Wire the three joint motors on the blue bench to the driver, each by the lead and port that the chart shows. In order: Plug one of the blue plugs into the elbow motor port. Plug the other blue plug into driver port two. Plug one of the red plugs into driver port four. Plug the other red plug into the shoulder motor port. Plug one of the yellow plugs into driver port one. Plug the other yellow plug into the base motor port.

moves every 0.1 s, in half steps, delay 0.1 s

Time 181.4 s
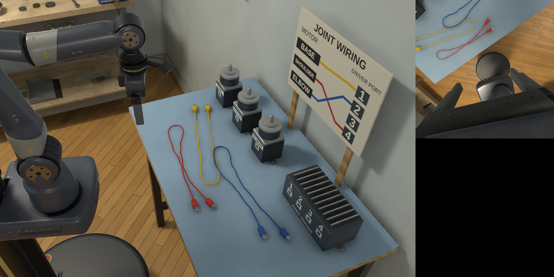C543 R459669455500600501512501401110e377611435

hold
B505498500
B516492500
B527486500
R507502496 B532484500
B526487500
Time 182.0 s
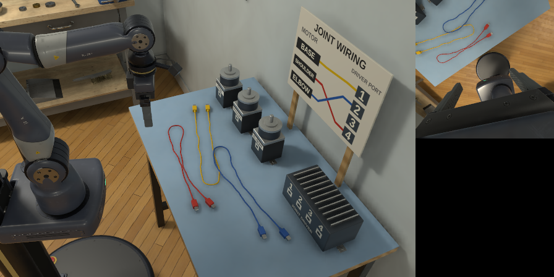C543 R469669452500600501512501401110e387611431

hold
hold
hold
hold
hold
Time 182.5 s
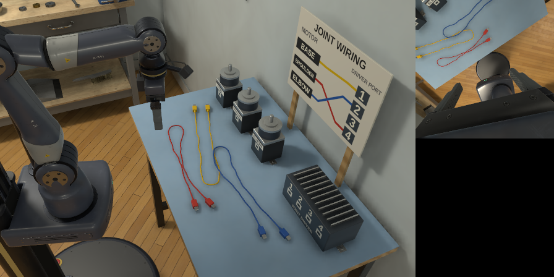C543 R472669451500600501512501401110e390611430

hold
hold
R513512495499504498460
R532526487500510496460
R555544480501520493460
R573558475500526488460
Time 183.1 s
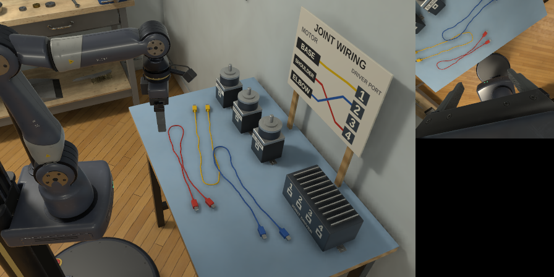C543 R477673449502600500507500400093e395611432

R584566471499528487460
R590570465498532485460
R593570466498532485465
R590568468497532486500
R591570467497532486500
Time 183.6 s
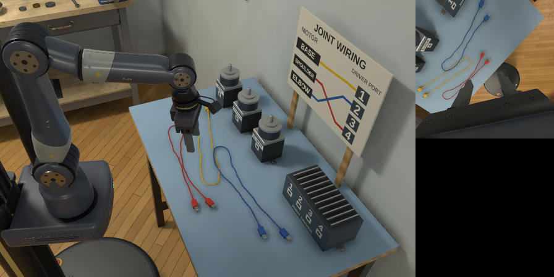C543 R501691441513599497478500402048e414612434

R593570466497532486500
R592570464494532485500
R590570465494532485500
R590568465494532485500
R592570464492532486500
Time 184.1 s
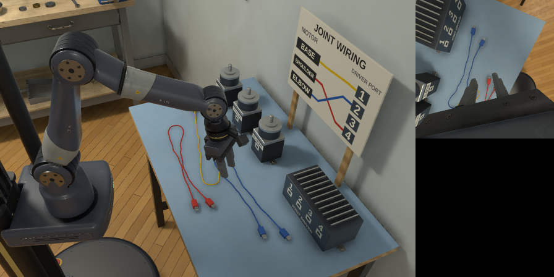C543 R526711431522597487450500414036e439620435

R589568466491530489500
R590570465491532489500
R589570466490532487500
R586572465490530490500
R579570469491528492500
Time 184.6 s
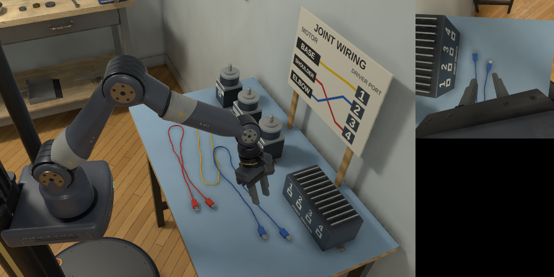C543 R550731422525593472426499432036e463638435

R573570470491526492500
R553554477493520492500
R533536486494512494500
R517514493497506495500
hold
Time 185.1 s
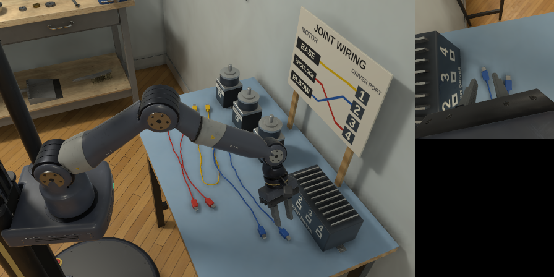C543 R565746416523589462415500447036e476654436

hold
hold
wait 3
R497496499
hold
hold
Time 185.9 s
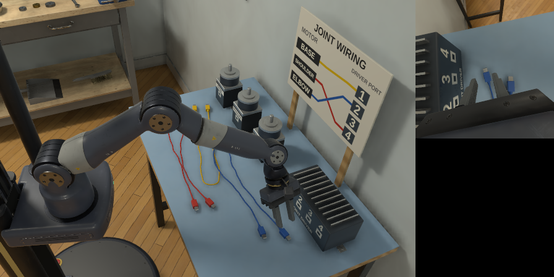C543 R565745415524589462415500447036e476654436

hold
R498510497500500500497
R497524495500502500500
R499540494
R499548494500502500500
R498542497
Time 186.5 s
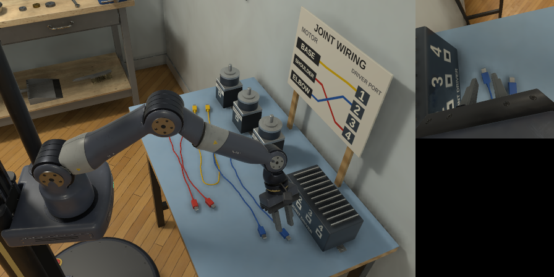C543 R565753414523589461414500449033e478658435

R497528499
R497512499
hold
hold
R499500498500500500467
hold
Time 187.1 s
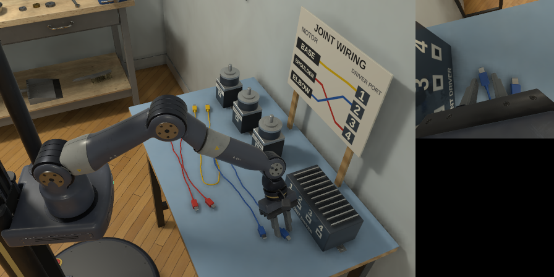C543 R565757414523589461414500449033e480660435

hold
hold
hold
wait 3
R497478499
R498456504500498500500
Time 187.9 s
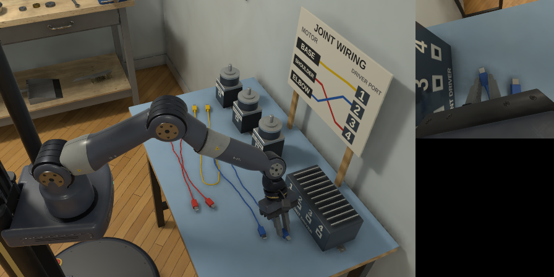C543 R565757414523589461414500449017e479659435

R489432520500488500500
R477420541500476500500
R462438570500462500500
R450470595501448502500
R444490608501440502500
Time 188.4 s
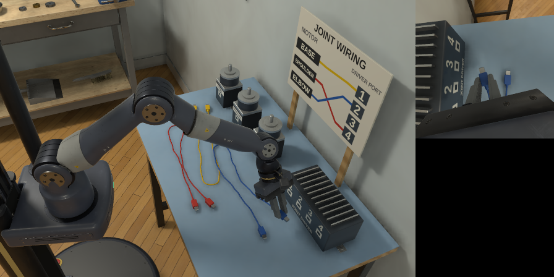C543 R560741426532589467428500430017e467643440

R442500609501440502500
R441504611501440502500
R442502609503440501500
R440502610503438501500
R439502608502440499500
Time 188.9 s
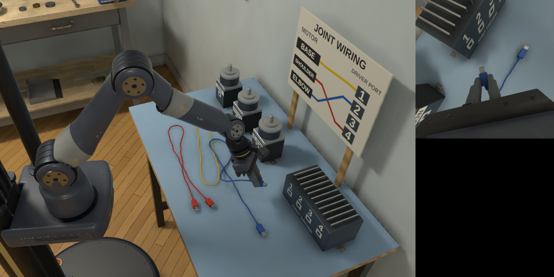C543 R544741457544589490478500402017e456632448

R440504610500440500500
R446506611501440502500
R471512606501446502500
R496518599503454501500
R519520570503472501500
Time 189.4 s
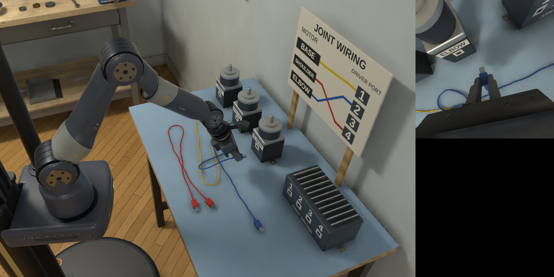C543 R533744487543589514531499405017e452632456

R528516537500488500500
R520508514
hold
hold
hold
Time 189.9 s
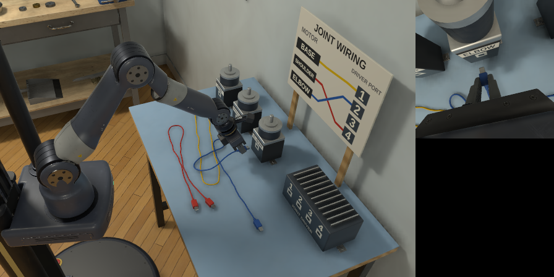C543 R537747494541589518540500408017e456636459

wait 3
R498498497
hold
hold
R499498498
hold
R508498498
R522498499
R529500502
R525500504502500499500
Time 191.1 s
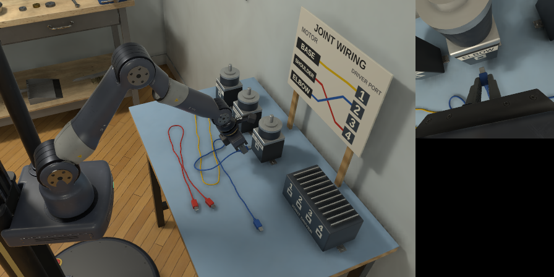C543 R540747494541589518540500408017e458638459

R518498504
R513498502
R511498503
R512498505
R515496506
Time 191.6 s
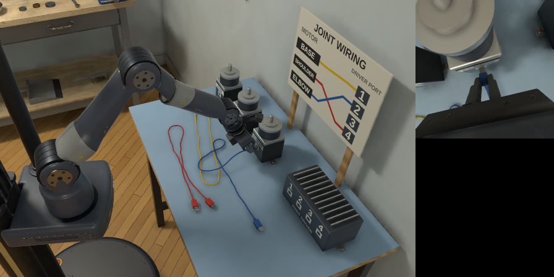C543 R545747496541589518540500408017e460641459

R517498506
R516498505
R520498507
R517498506
hold
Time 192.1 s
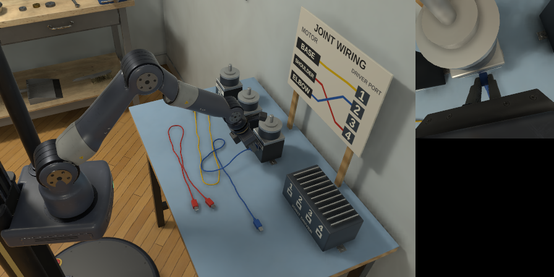C543 R547747497540590518540500408017e462643460

hold
R508498502
R502498499502502496519
hold
hold
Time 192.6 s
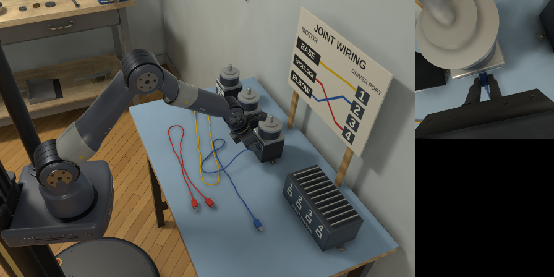C543 R548747497541589518539501408028e462642460

hold
R496496498
R489484493
R483468482500504500500
R479458455500520500500
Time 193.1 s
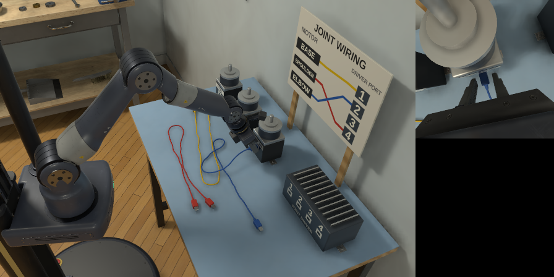C543 R546744495542589518538501408036e459639459

R481456426500538500500
R491470406500552500500
R503492400500560500500
R510502396498564501500
R510504396498564501500
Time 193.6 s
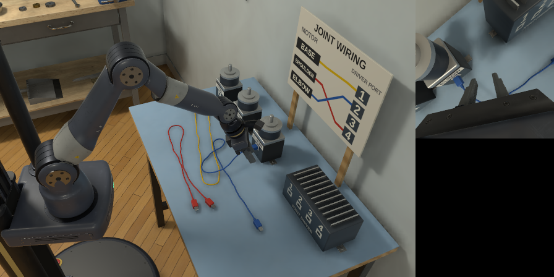C543 R545738471545589496490501400036e455633452

R510506396499564498500
R509506394499564498500
R508506397500564500500
R507504399500564500500
R506508398498566501500
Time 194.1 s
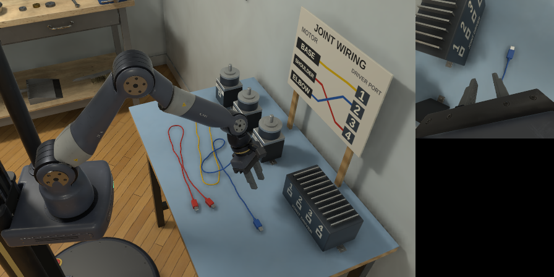C543 R547740443534589471435501424036e461636446

R506512400498564501500
R505520403498562501500
R503526411499556498500
R501526433499542498500
R500518456500526500500
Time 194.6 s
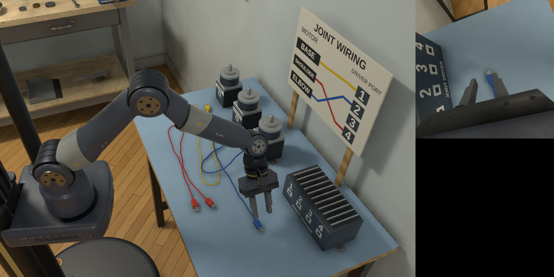C543 R549746419515589458406500467036e470645438

R500508479500514500500
R499502494
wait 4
R498498501
hold
R498500501
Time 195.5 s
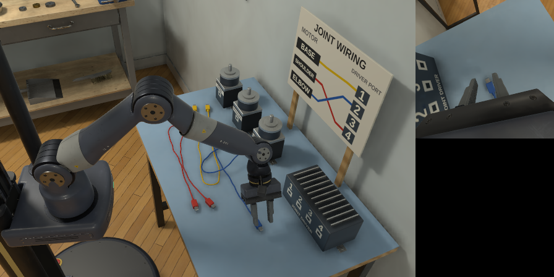C543 R549747416512589457404500473036e471647437

hold
R497498499
R497498502500498500497
R491502512500492500500
R486510524499484498500
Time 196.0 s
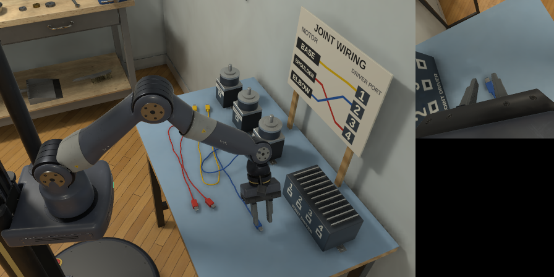C543 R548748418513589457404500471033e471647438

R485526527499482498500
R487540521500486500500
R491542512500492500500
R496534505
R498518501
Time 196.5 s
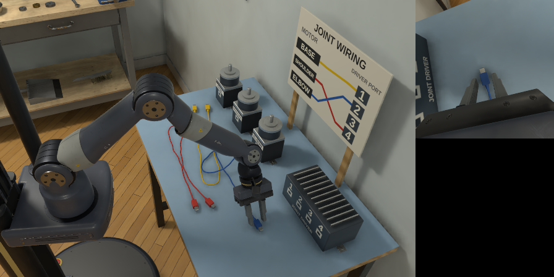C543 R546757423518589458408500461033e472648441

hold
hold
R497498499500500500467
hold
hold
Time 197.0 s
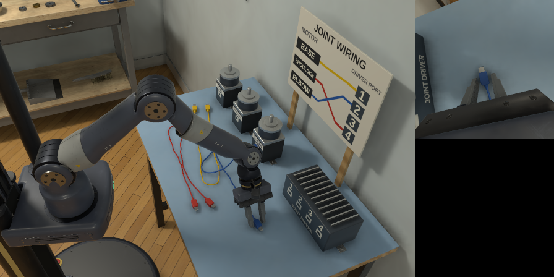C543 R546758423518589458408500461021e472649441

R499498498
hold
hold
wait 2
R497478499500498500500
R499454498500494500500
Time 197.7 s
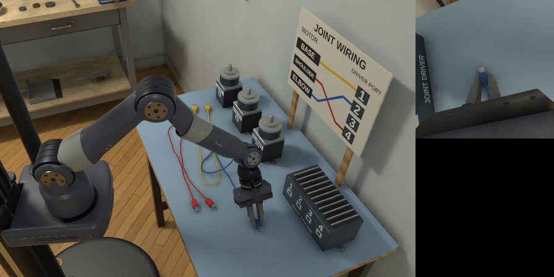C543 R546756423518589458408500460017e471648441

R498424497500476500500
R496406493501458502500
R494412494501444502500
R496434493500436500500
R502454496500432500500
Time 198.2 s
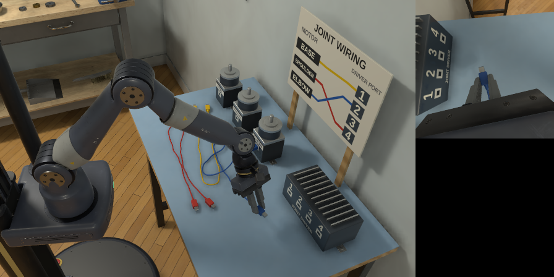C543 R545735421533589469432500426017e458632436

R507470501501430502500
R515490506501428502500
R523508508500430500500
R532530512500430500500
R538546515500430500500
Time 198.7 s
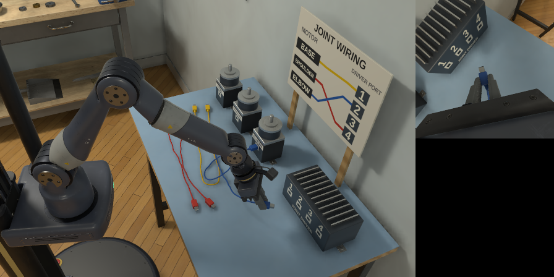C543 R551735423544590496492500400017e457632429

R546556520500430500500
R552556523500436500500
R548542523502456499500
R538524518502476499500
R521510509
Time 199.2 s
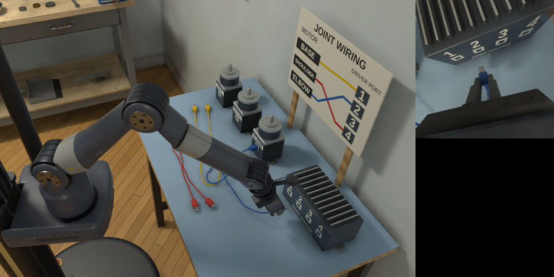C543 R564747429541589518538501408017e470646426

hold
hold
hold
R513494499500498500500
R527492499
R525494500
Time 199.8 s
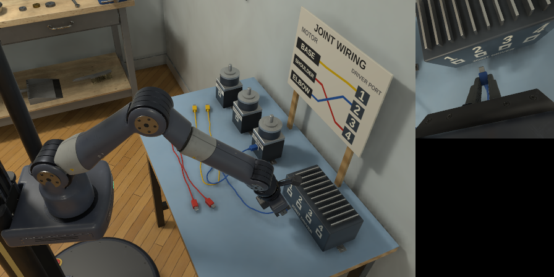C543 R567747429541589518540500408017e472649426

R518496504499500498500
R515496506
R512498505
R512498505
R513498506
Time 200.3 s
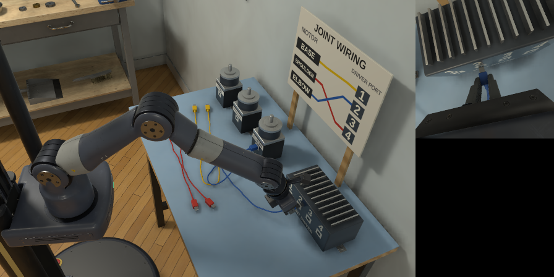C543 R572747430541589518540500408017e475652426

R513496506
R516496507
R518496508
R521498509
hold
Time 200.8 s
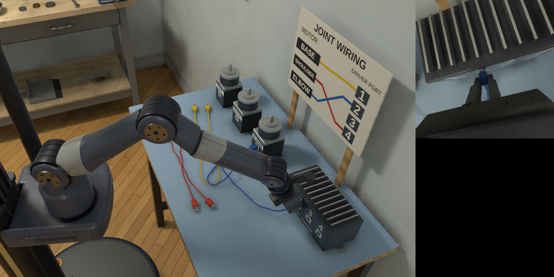C543 R574747432540590518540500408017e476655427

hold
R506496503
R503496501501500497519
R500496500501500497500
hold
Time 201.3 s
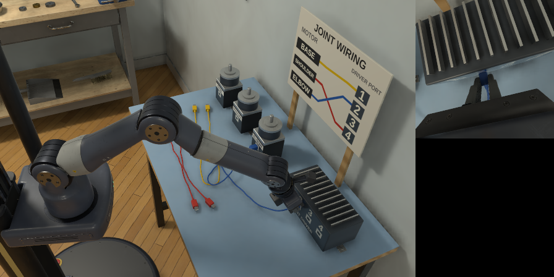C543 R575746432540590518540500408026e476654427

hold
R496494498
R485482494500502500500
R468466493500508500500
R437456494500524500500
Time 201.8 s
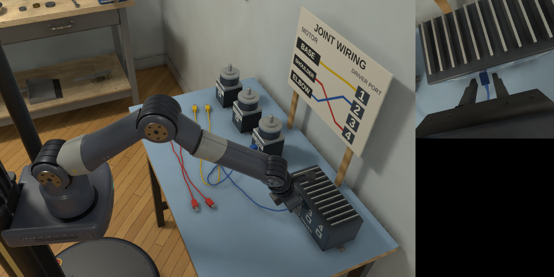C543 R573744431541590517539500408036e473650427

R408458499500542500500
R400476506499554498500
R402496510500560500500
R406506512500560500500
R411506514500556500500
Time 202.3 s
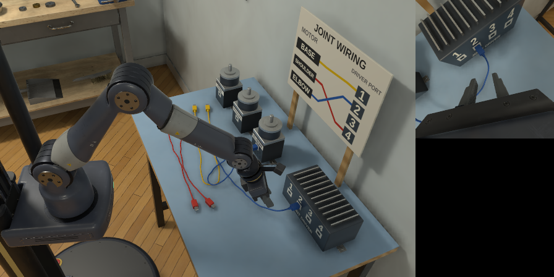C543 R549738432545589497494500400036e456631434

R409506515500556500500
R404508513501562502500
R401508512500564500500
R394508512500568500500
R388510513500572500500
